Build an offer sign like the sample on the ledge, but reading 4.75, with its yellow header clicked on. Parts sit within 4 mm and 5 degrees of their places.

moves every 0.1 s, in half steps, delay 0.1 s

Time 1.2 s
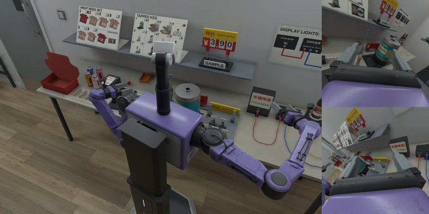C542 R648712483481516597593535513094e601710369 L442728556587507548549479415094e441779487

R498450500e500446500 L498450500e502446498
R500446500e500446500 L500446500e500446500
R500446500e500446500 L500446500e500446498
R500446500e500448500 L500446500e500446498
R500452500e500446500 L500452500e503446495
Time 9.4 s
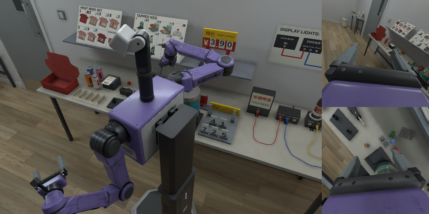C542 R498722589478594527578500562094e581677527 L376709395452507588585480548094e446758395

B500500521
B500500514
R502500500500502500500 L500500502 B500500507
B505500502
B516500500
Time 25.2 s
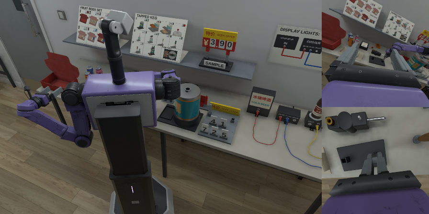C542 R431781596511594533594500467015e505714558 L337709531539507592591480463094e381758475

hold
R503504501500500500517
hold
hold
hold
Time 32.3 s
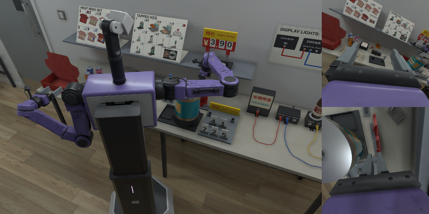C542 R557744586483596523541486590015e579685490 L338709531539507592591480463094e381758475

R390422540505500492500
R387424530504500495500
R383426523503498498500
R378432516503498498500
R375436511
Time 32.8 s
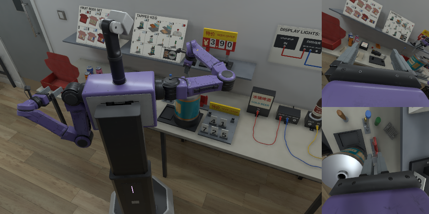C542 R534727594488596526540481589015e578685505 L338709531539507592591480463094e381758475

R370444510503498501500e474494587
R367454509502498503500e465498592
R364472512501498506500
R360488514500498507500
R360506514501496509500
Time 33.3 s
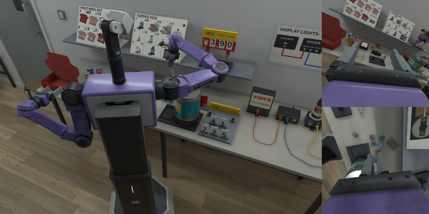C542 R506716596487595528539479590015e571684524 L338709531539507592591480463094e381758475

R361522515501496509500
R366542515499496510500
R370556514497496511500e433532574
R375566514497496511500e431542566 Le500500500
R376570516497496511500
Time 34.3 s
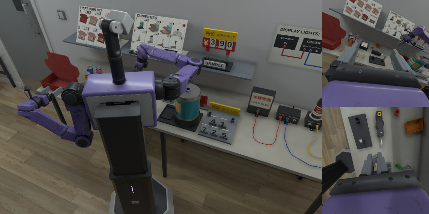C542 R451736602474594523537488592015e541695555 L338709531539507592591480463094e381758475

R376564516495498510500e397548528
R375564514496498509500
R375564514496496509500
R376566513495496508500
R379570514495496508500
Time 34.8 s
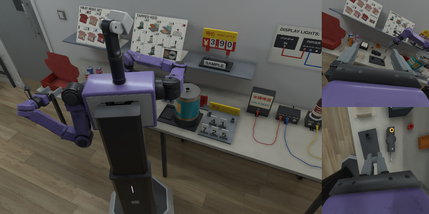C542 R424749605467593518536495593015e518704561 L338709531539507592591480463094e381758475

R384576513497498507500
R395582513498498508500
R424580510
R452570506
R482546504501500502500
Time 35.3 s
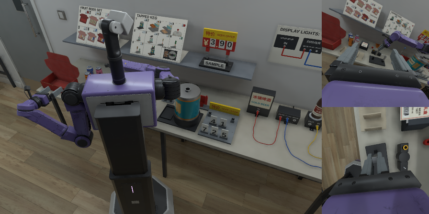C542 R400765607463592513534500594015e494710559 L337709531539507592591479463094e381758475

hold
hold
hold
hold
R500500500
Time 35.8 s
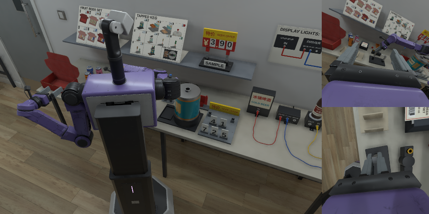C542 R397771607462591514534500594015e490712557 L338709531539507592591480463094e381758475

R500504500
R500510500500498500500
R499520498
R499524498
R499532498
R500536500
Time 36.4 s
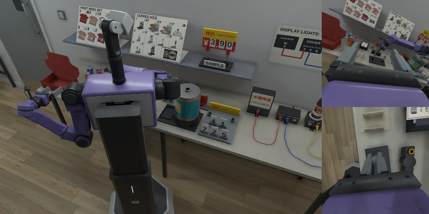C542 R397773607462591513533500594015e489713556 L338709531539507592591480463094e381758475

R501540502
R503536501
R502526499
R502514499
R502504499500500500500
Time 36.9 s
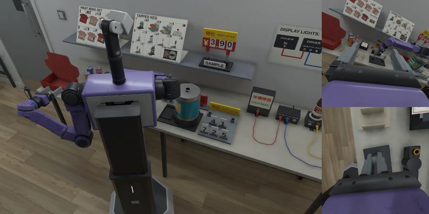C542 R397781607461591514533500594015e488716554 L337709531539507592591479463094e381758475

hold
hold
hold
R500502500499500498517
hold
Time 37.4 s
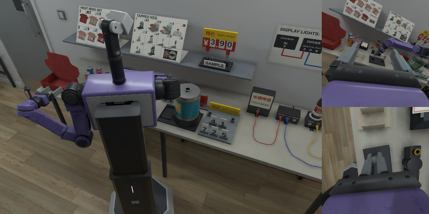C542 R397781607461591514533500594015e488717554 L337709531539507592591479463094e381758475

R500500500
R500498500500500500500
R504478500
R509444499e526486512
R533414501502500499500
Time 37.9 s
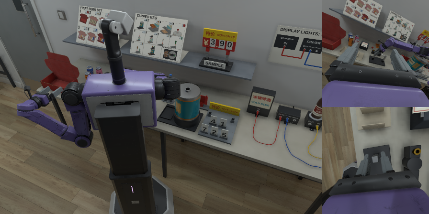C542 R397780607462591513533500594032e488716554 L337709531539507592591479463094e381758475

R567406498502502496500
R600412499506502494500
R619420499505504492500
R628428498505504492506
R632434496504504491500e619464499
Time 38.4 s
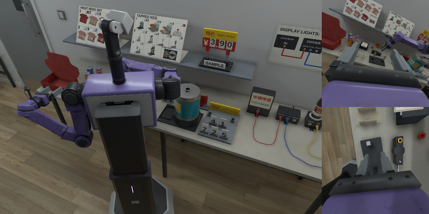C542 R414762607464592517535496594032e506710560 L338709531539507592591480463094e381758475

R632438496505504490500e616466489
R634438497505502490500e609466482
R634442497505504490500
R637444497505504490500
R639450496504504488500
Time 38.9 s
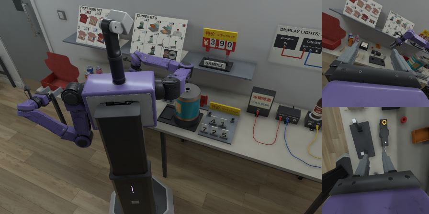C542 R442748607471593523537489592038e530703558 L338709531539507592591480463094e381758475

R642454497506504487500
R643460496505504485500
R645466495505506485500e589472438
R648470496503506486500
R647472498502506487500
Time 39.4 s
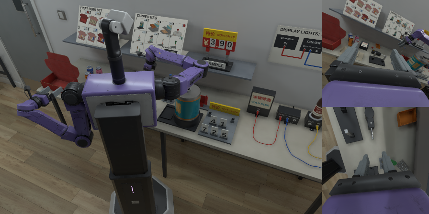C542 R471739606480594528538481590038e551695548 L338709531539507592591480463094e381758475

R647472498499504491500
R645474499496504493500
R645482499
R644496498493502500500
R641518493491502505500e543500424
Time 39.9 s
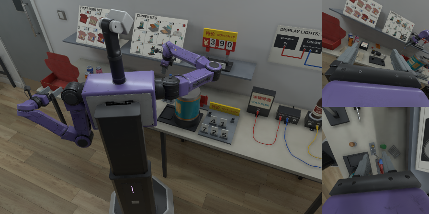C542 R502734607486595528540480589038e566690532 L338709531539507592591479463094e382757475

R633542486491502508500
R623564483490500511500
R611582478490500511500
R602594475490500514500
R595602474490500514500
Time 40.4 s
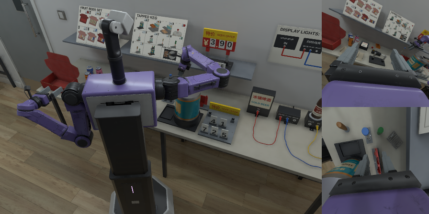C542 R529745604479595521541489590038e574690517 L338709531539507592591480463094e381758475

R587606474491500515500
R581612476491500512500
R567606480493500511500
R547592485
R525566491498500504500
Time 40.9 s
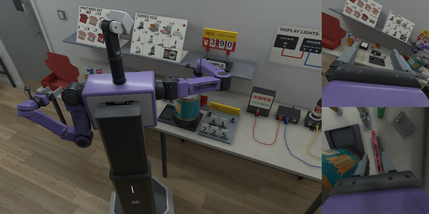C542 R546768599470594515542499591038e576692511 L338709531539507592591480463094e381758475

R510536496
hold
hold
hold
R501522502
R501544502
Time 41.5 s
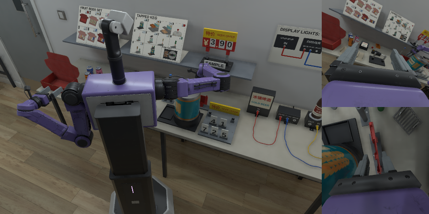C542 R548774598469594514542500591038e576694512 L338709531539507592591480463094e381758475

R501556502
R501552502
R501532502
R500516500
hold
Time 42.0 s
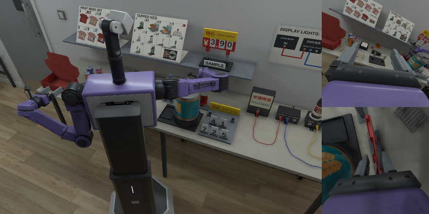C542 R548784599469594514542500591038e574696515 L338709531539507592591480463094e381758475

R500500500502500499462
hold
hold
hold
R500496500
R500476500
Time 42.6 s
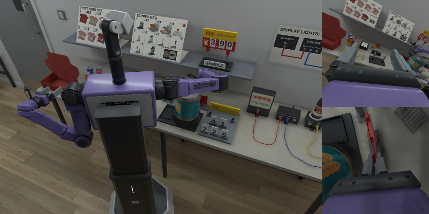C542 R548784599469594515542499591011e574697515 L338709531539507592591480463094e381758475

R500450500
R500430500
R499420498
R495414496499500498500
R493408497502500496500
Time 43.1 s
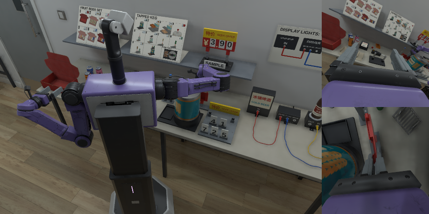C542 R548774599469594515542499591011e576693512 L338709531539507592591480463094e381758475

R490400495503500493500
R489392493505502492500
R485382491505502490500
R482374490507500489500
R479368489509500488500
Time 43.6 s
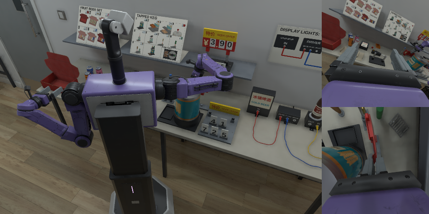C542 R546753597474595518542495590011e578688506 L338709531539507592591480463094e381758475

R475364490509500488500
R464364492509500488500
R451368493508500486500
R428384498509500488500
R402408502508498490500e490496556
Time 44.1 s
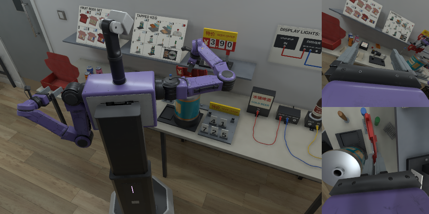C542 R541725595483596524542485590011e578685504 L338709531539507592591480463094e381758475

R380442508507498493500e483502572
R365474513505496497500e476508583
R358496517504496502500e468508593
R355504517e462510594
R356506514500496507500
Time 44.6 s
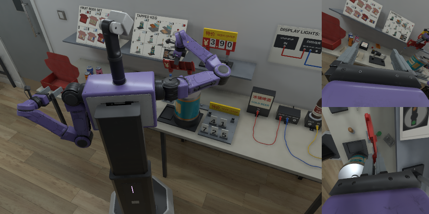C542 R516713597488595528539479589011e574685519 L338709531539507592591480463094e381758476

R355508512498496508500
R354510511496496509500
R353512513496496509500
R355518512496496509500e420516587
R356524511495496510500e414522581
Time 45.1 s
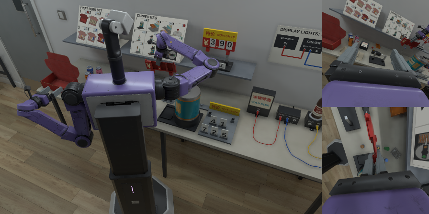C542 R486715599482595526538482591011e561686539 L338709531539507592591480463094e381758475

R359534507494496509500e411524574
R359540507494496509500e409524566
R362548505494496509500e404530557 Le500500500
R363552507494496509500e400534550
R367560505494496509500
